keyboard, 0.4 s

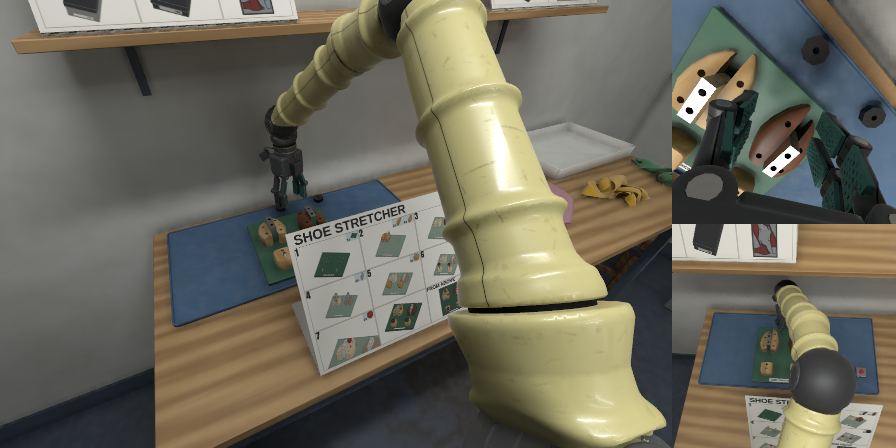R -137 531 783, 1 100 -1, 63 0 77, 63. Base. Head -31 39. Camera 639, 0 63 77, 100 0 0

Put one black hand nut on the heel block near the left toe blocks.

> a35 f18 w45 q37
